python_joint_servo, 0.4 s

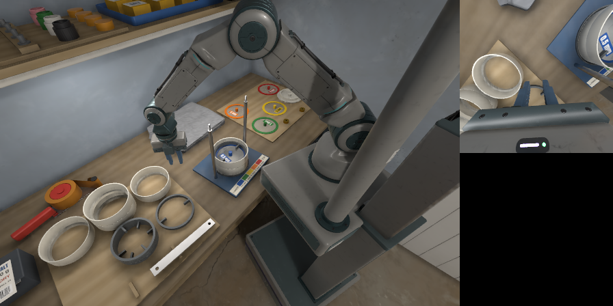R joints -59 43 -4 93 4 45 74, 372 459 146, -1 -1 -100, -37 -93 1, 26. Torso joints 595. Base. Camera -195 511 736, 62 -30 -73, -47 -88 -3
arm.servo_j([-1.023, 0.757, -0.074, 1.620, 0.077, 0.780, 1.290])
arm.gripper.move(0.026)
torso.move(0.595)
base.move(0.000, 0.000, 0.000)

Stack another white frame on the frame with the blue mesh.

arm.servo_j([-1.086, 0.929, -0.102, 1.437, 0.127, 0.788, 1.462])
